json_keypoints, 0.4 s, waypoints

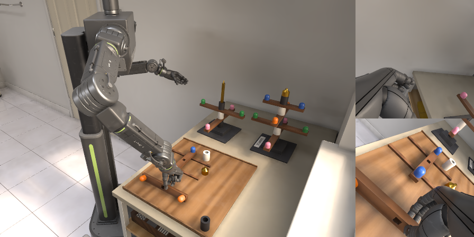R 263 -427 37, -16 -19 -97, 59 77 -25, 9, tips 13 27 104, 19 49 105, 5 49 105, -8 33 50, -18 33 45. L 370 258 200, 61 -61 -51, -63 -76 15, 81, tips 13 10 103, 18 -89 104, 3 -90 105, -11 -90 102, -24 -88 86. Base. Camera 257 -1151 742, 5 87 -49, 100 -6 -1
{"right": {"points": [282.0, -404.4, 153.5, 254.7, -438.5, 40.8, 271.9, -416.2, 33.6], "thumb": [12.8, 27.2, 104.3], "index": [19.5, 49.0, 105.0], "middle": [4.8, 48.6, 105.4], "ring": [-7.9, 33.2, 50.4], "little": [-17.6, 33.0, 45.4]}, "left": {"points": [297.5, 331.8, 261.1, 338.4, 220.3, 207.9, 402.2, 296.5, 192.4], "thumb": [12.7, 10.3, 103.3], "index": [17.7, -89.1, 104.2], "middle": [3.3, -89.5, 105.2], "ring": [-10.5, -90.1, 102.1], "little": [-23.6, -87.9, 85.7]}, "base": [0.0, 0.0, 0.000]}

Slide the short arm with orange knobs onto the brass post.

{"right": {"points": [310.8, -368.5, 133.5, 263.5, -428.2, 40.3, 273.6, -415.2, 29.0], "thumb": [13.9, 43.7, 98.6], "index": [18.1, 41.2, 102.2], "middle": [4.9, 40.3, 101.7], "ring": [-8.0, 33.7, 48.8], "little": [-17.6, 34.0, 43.1]}, "left": {"points": [297.4, 332.1, 261.1, 338.3, 220.6, 208.0, 402.1, 296.8, 192.4]}}
